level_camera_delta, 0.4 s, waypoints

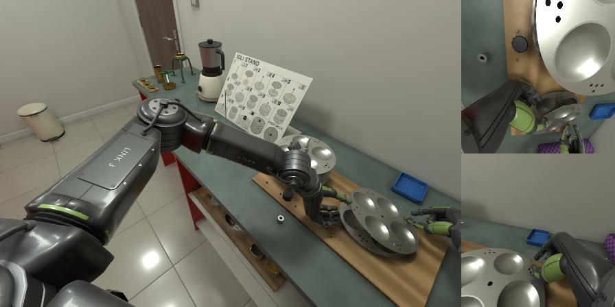R 508 494 266, -21 78 59, 74 -26 61, 3, tips 15 34 124, 16 61 126, 6 44 75, -10 40 66, -21 39 59. L 298 465 287, 96 28 -8, 28 -96 -3, 35, tips 14 -22 125, 21 -72 126, 4 -72 126, -12 -72 121, -27 -75 109. Base. Camera 542, 0 68 73, 100 0 0

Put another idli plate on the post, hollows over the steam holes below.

R500501500500500500502t499497501i500500500m500500500r500500500l500500500 L503500500500500500501t500500500i500501500m500500500r500500500l500500500 B500500500
